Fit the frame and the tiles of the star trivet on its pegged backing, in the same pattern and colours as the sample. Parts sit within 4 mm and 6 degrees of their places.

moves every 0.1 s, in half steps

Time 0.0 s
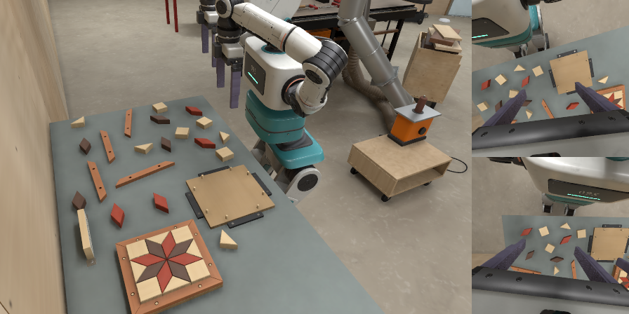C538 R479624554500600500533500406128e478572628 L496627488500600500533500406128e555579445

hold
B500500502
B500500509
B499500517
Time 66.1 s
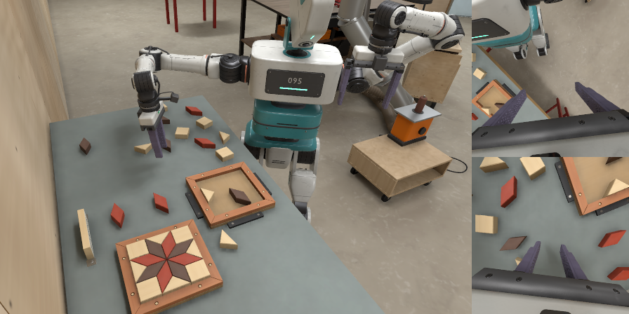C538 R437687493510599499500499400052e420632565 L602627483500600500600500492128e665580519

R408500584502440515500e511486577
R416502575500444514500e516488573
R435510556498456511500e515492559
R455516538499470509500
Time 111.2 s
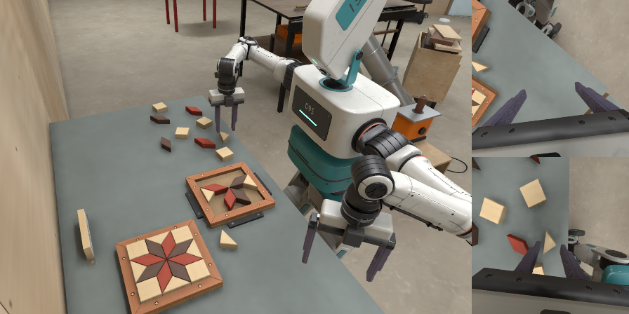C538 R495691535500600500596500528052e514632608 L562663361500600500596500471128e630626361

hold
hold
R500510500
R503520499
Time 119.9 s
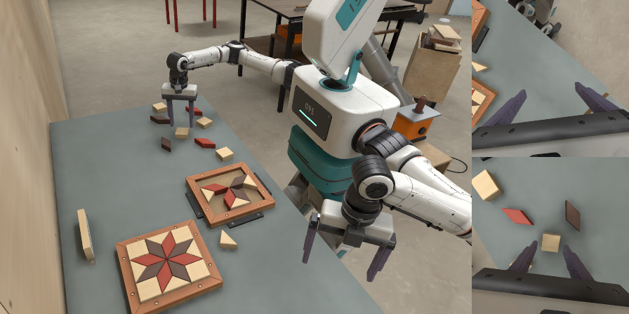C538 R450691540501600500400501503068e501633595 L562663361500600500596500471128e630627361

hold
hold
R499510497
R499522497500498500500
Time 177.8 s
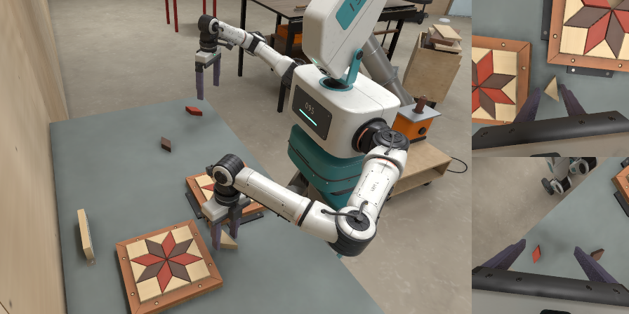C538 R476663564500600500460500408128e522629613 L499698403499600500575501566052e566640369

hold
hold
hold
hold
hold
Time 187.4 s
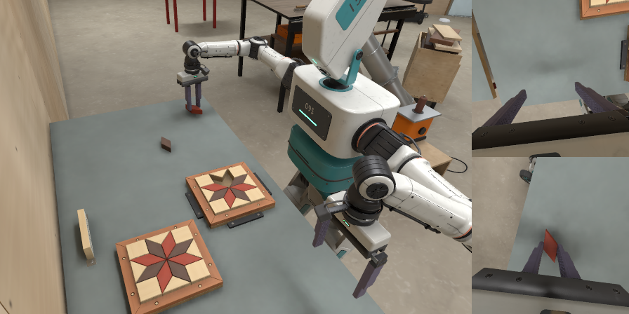C538 R458694585500600500421500439035e526634615 L562664361500600500455500589128e630629360

R517434450500512500500
R528450421500518500500
R536474397500524500500
R540490386501528498500
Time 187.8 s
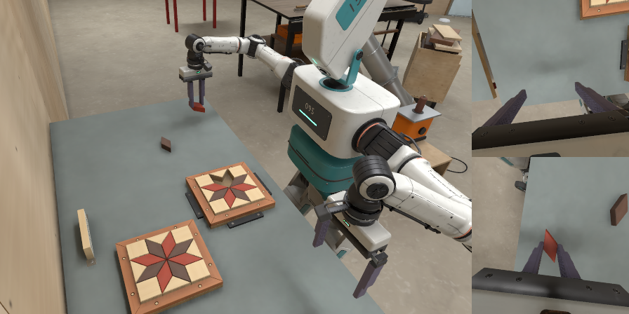C538 R463683568499600501414500450035e522631613 L562664361500600500455500589128e630629360

R543498378498530499500
R544502377498530499500e455468467
R544500377498530499500
R544500377496530500500
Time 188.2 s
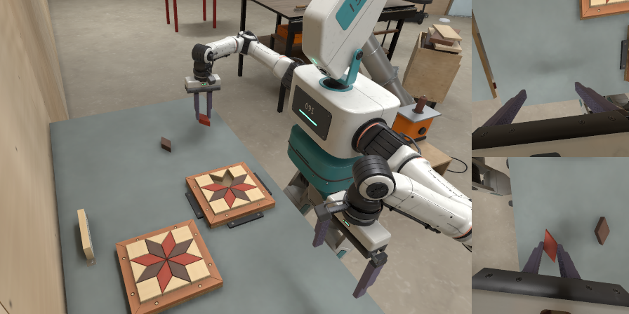C538 R473683542500600502404500471035e511625605 L562663361500600500455500589128e630629360

R544502377496528500500
R544502377498528499500
R543500374498530499500e438458410
R543500374497530501500e445458400
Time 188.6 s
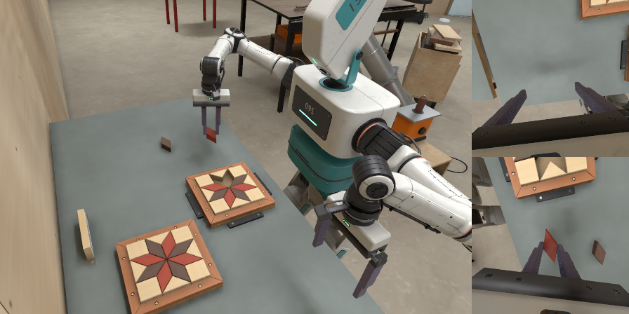C538 R483683514500600501400500493035e497617587 L562664361500600500455500589128e630629360

R542500375497530501500e452464392
R543502374497530498500e460470386
R542502375498530499500
R541500382497528501500
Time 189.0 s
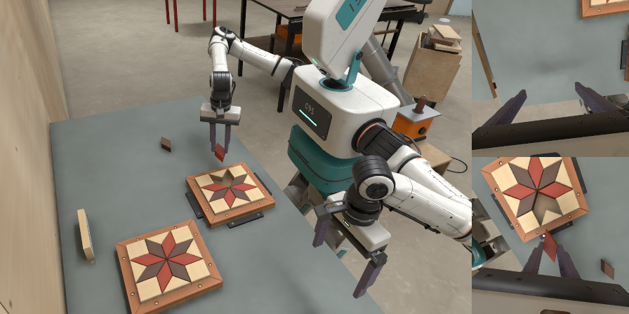C538 R493683487500600502401500515035e488609561 L562664361500600500455500589128e630629360

R537502391497526501500
R530510415497520501500
R521518440497514501500
R510522469
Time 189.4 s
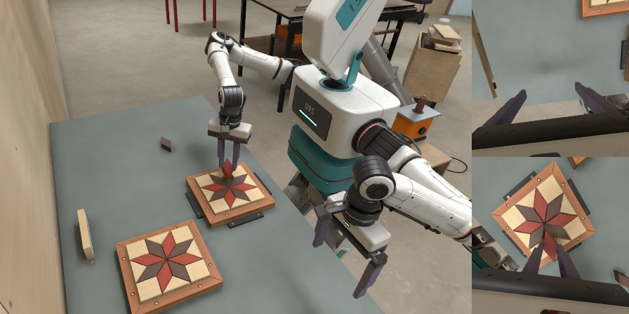C538 R500685469500600501405499531035e487608541 L562664361500600500455500589128e630629360

R502518489498502499500
R499510497
hold
hold
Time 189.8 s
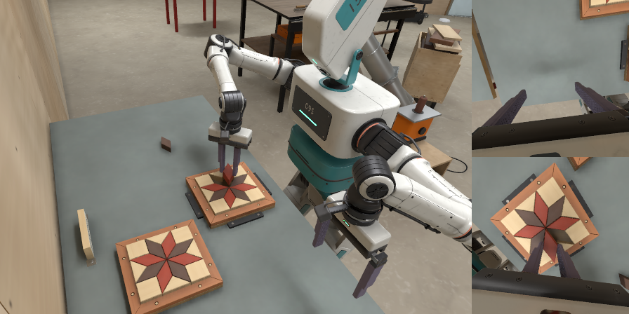C538 R500688467500600500405500532035e487610540 L562664361500600500455500589128e630629360

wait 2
R500502500
R500506500
R500510500
R500510500
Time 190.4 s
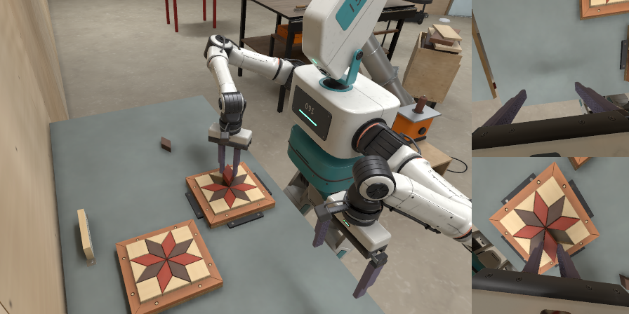C538 R500689467500600500405500532035e486610540 L562664361500600500455500589128e630629360

R500510500e501498498
R500512500
R501512498
R500510500
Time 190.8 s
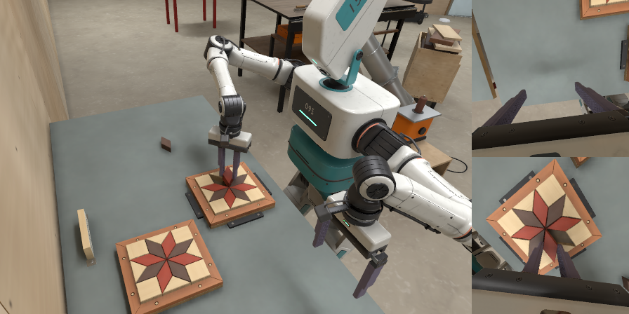C538 R500692467500600500405500532035e486611540 L562664361500600500455500589128e630629360

R500510500
R500508500500500500510
R500504500500500500506
hold
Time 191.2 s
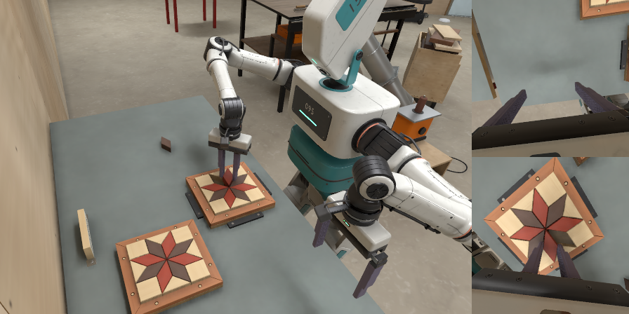C538 R500693467500600500405500532045e486611539 L562664361500600500455500589128e630629360

hold
hold
hold
hold
hold
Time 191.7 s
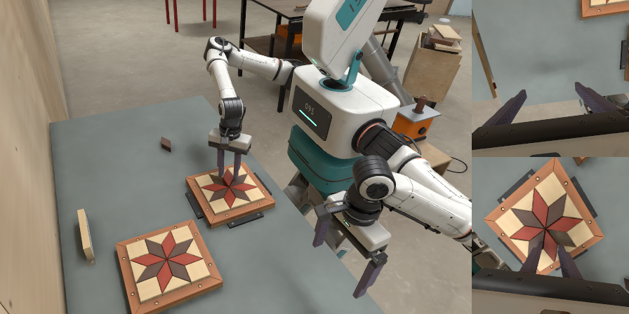C538 R500693467500600500405500532041e486611539 L562664361500600500455500589128e630629360

R497488501500500500511
R493476507500498500500
R478470520500494500500
R459472536500490500500
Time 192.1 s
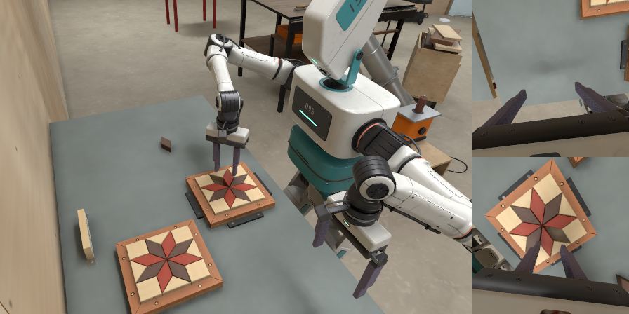C538 R497688470500600500404500529052e486610542 L562664361500600500455500589128e630629360

R434484553500486500500
R417496569500482500500
R409500578500478500500
R405500580500478500500e508516571
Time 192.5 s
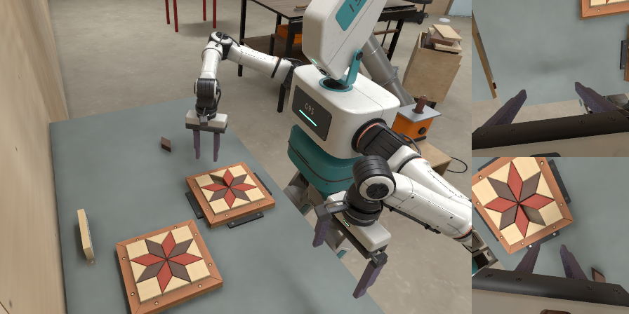C538 R478687486500600499401501514052e486613558 L562664361500600500455500589128e630629360

R403500581502478501500e510514560
R403500581502478501500e510514551
R404502582502478501500e510514541
R404500582502476501500e507514530
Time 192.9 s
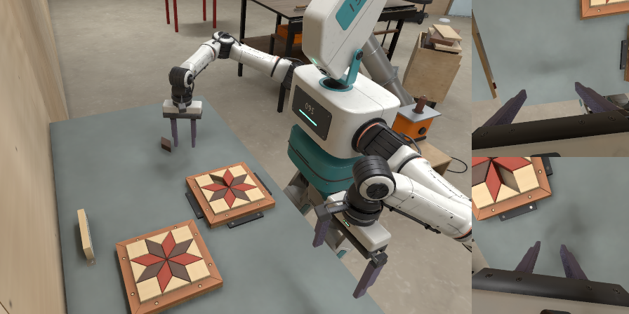C538 R456687504501600500400501497052e489616570 L562664361500600500455500589128e630629360

R409500575502478501500e504512519
R417502569502480501500e503512514
R436508554501484503500e500510507
R454514535499490502500
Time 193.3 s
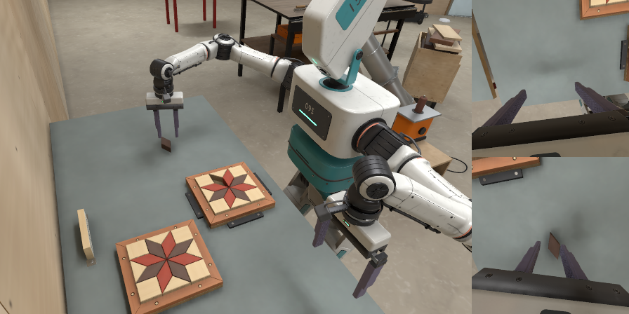C538 R440688517501600500401500484052e489619574 L562664361500600500455500589128e630629360

R475516517
R491516506502498501500
R499510502
hold
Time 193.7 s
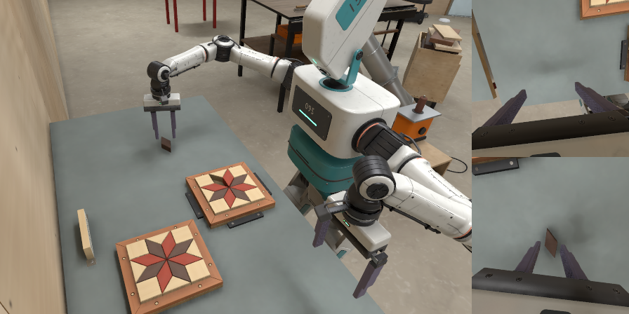C538 R438691519500600500402500482052e489621574 L562664361500600500455500589128e630629360

hold
hold
R497510501
R494520501
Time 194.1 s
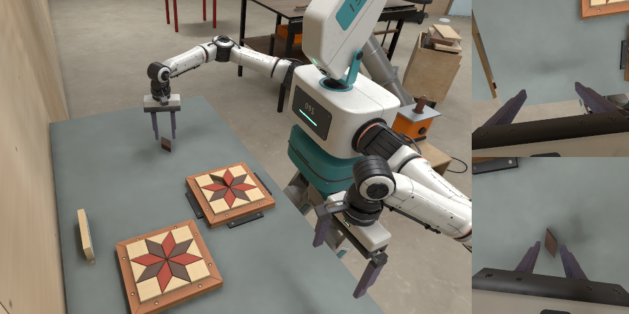C538 R437692519500600500402500483052e489621574 L562664361500600500455500589128e630629360

R497526501
R500526500
R500520500
R500512500
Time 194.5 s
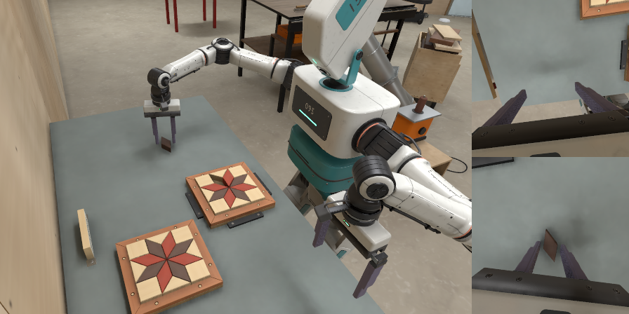C538 R437697519500600500402500483052e488623573 L562664361500600500455500589128e630629360

R500506500
hold
hold
R500500500500500500473
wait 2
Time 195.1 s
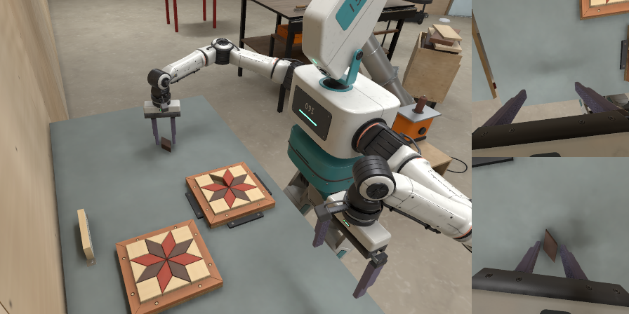C538 R437698519500600500402500482047e488624574 L562664361500600500455500589128e630629360

hold
hold
hold
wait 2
R501484498
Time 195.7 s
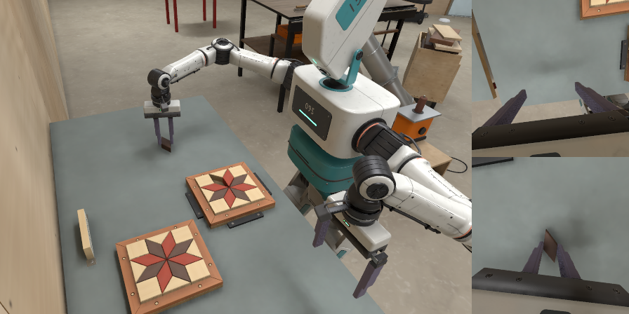C538 R437697519500600500402500483035e488624574 L562664361500600500455500589128e630629360

R506464494
R519444481499496502500
R535434463500494500500
R555450442501492498500
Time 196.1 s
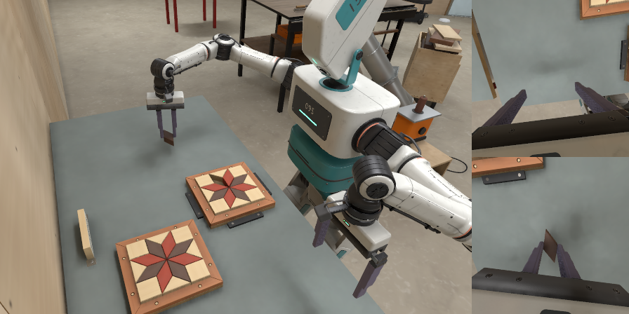C538 R443685513500600500402500480035e489619573 L562663361500600500455500589128e630629360

R573474425501490498500e498476477
R581490416500488500500e495480471
R585498412498486499500e491486461
R585500412498486499500
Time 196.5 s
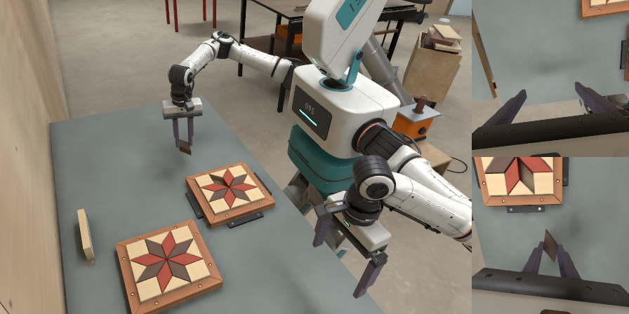C538 R461683495499600500405500470035e488615566 L562664361500600500455500589128e630629360

R585500412498486499500
R585500412498488499500
R585500412501488498500
R581500416500488500500e498484423
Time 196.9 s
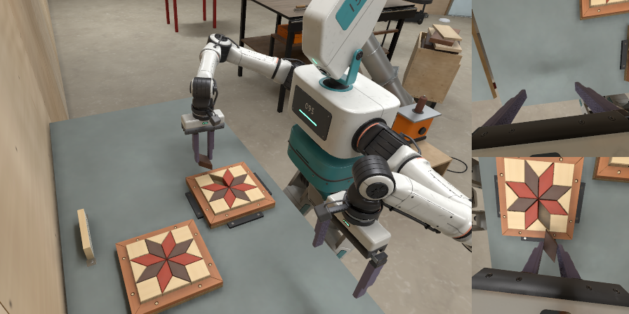C538 R480683475500600501408500461035e486613552 L562664361500600500455500589128e630629360

R574504423498488499500e502486428
R558510442498490499500
R540518459498494499500
R519522477
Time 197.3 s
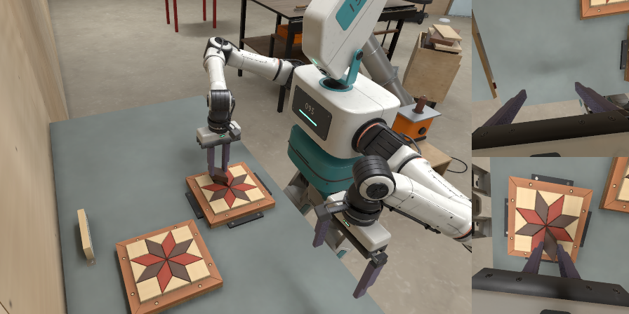C538 R492686463500600500411500455035e486611538 L562664361500600500455500589128e630629360

R505518492
R500512500
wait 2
R500498500
hold
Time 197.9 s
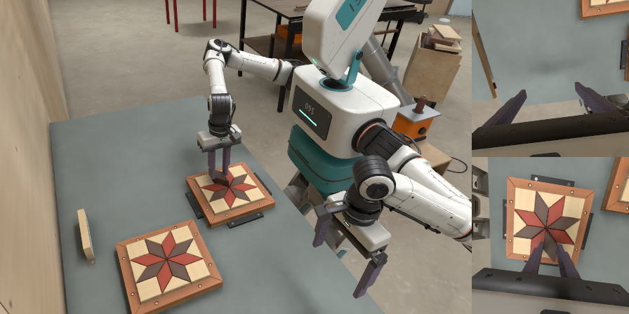C538 R492688463500600500411500455035e486613538 L562664361500600500455500589128e630629360

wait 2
R497502501
R497506501
R499508502
R500510500
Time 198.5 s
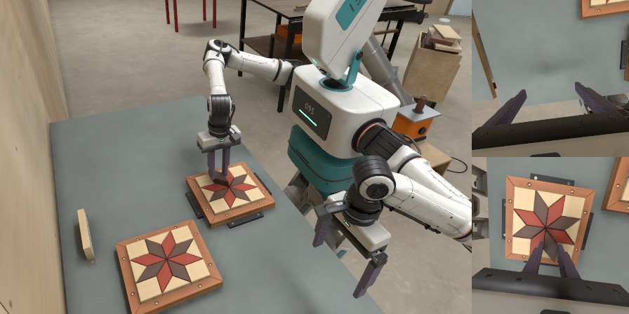C538 R492689463500600500411500455035e486613538 L562664361500600500455500589128e630629360

R500512500
R500512500
R500510500
R500510500
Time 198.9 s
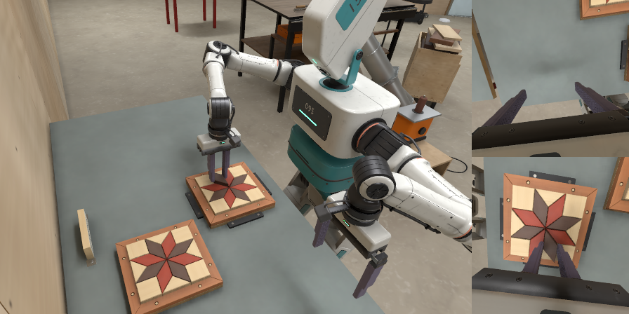C538 R492692463500600500411500455035e485614537 L562664361500600500455500589128e630629360

R500510500
R500510500500500500510
R500504500500500500506
hold
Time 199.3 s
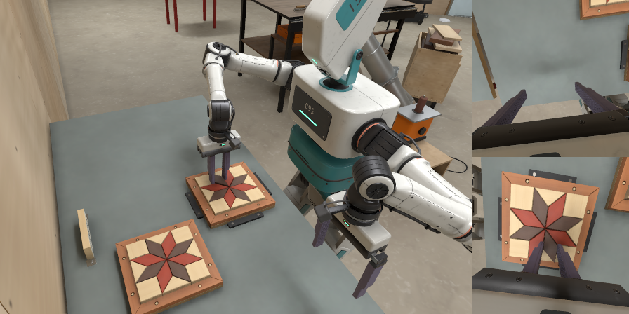C538 R492693463500600500411500455035e485615537 L562664361500600500455500589128e630629360

hold
hold
hold
hold
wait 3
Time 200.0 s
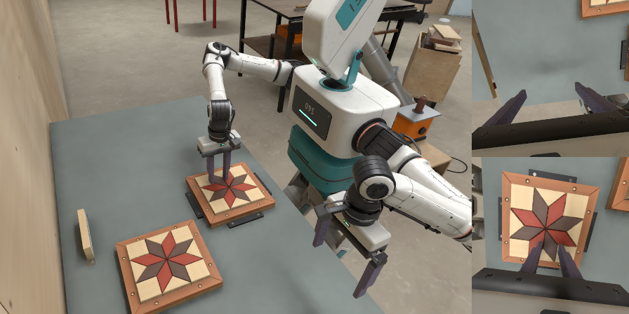C538 R492693463500600500411500455041e485615537 L562664361500600500455500589128e630629360

R501484503500498500540
R503462511500494500540
R507432530500482500540
R513412555500470500540
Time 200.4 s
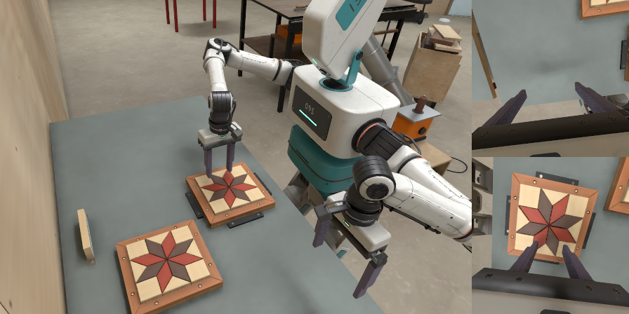C538 R492685466500600500414500449075e486611541 L562664361500600500455500589128e630629360

R519406580500456500540
R521416598501444498540
R524444609503440499520e520490600
R524472609503438499500
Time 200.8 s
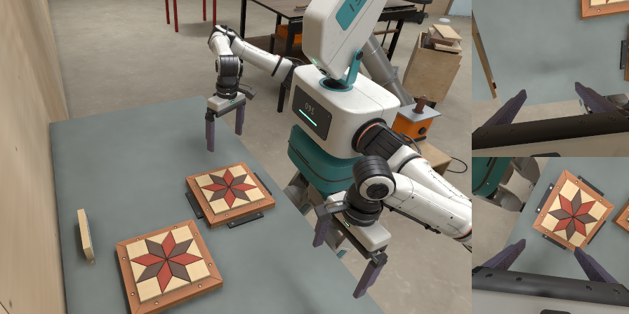C538 R497667487499600499440499420128e489607562 L562664361500600500455500589128e630629360

R522490601503442499500
R519498587503452499500
R514502561504466498500
R508502536504480498500
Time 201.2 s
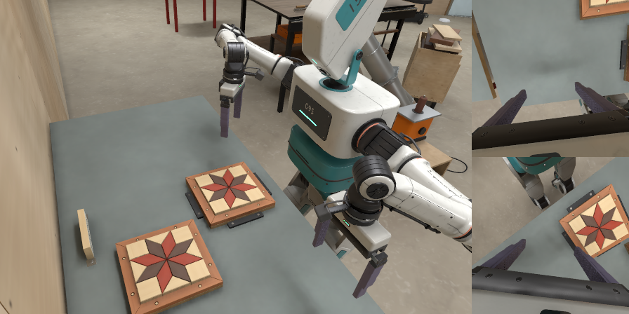C538 R501666505499600499473499404128e494611579 L562663361500600500455500589128e630629360

R504502517503490499500
hold
hold
hold
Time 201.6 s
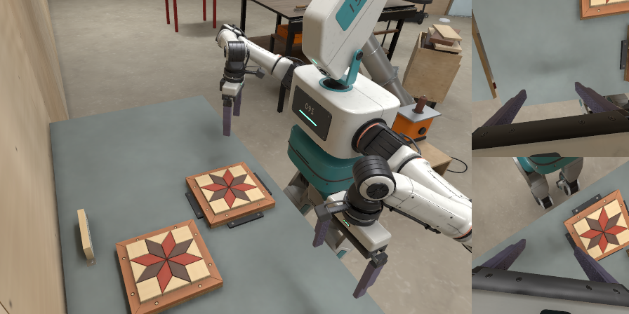C538 R501666507499600500477500403128e495612581 L562664361500600500455500589128e630629360

hold
hold
hold
hold
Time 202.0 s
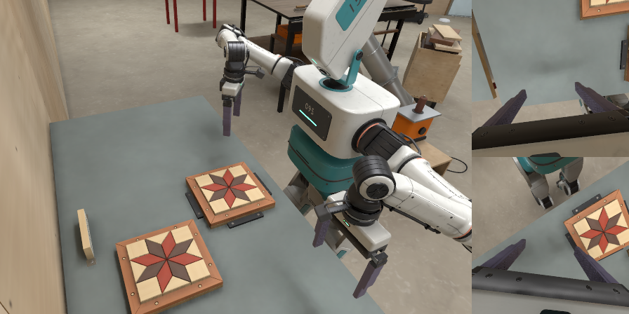C538 R501666507500600500477500403128e494612581 L562664361500600500455500589128e630629360

hold
hold
hold
hold
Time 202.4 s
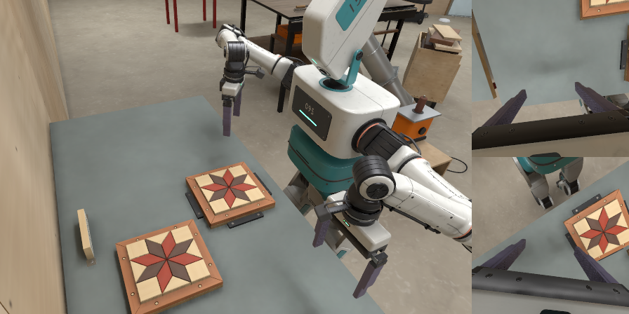C538 R501666507500600500477500403128e494612581 L562664361500600500455500589128e630629360

done
